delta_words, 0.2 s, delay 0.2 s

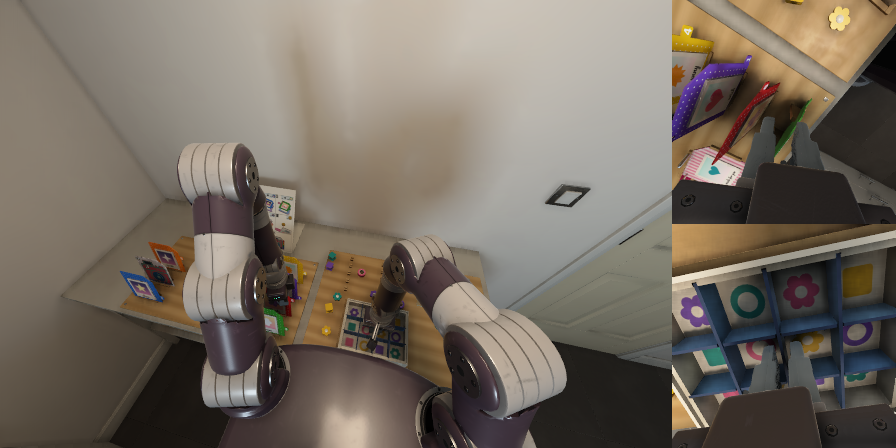R 136 835 258, 0 100 1, 98 0 -22, 14. L -166 692 308, 0 100 1, 15 1 -99, 20. Base. Camera 1712, 0 74 67, 100 0 0

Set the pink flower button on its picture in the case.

R right 28 up 43 away 33 tipnear 1 open 5 L right 0 B500500500
